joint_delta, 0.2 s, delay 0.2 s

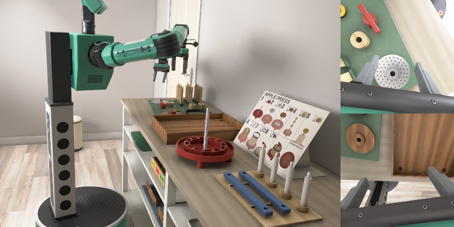R joints 119 67 -100 120 -72 98 -127, 463 -329 321, 0 0 -100, 0 -100 0, 110. L joints 83 38 -82 85 -72 96 -96, 602 174 179, -33 -24 -91, -59 81 0, 66. Torso joints 688. Base. Camera -433 -1819 530, 48 84 -26, 87 -49 5

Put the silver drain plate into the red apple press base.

L412537536414583421545500
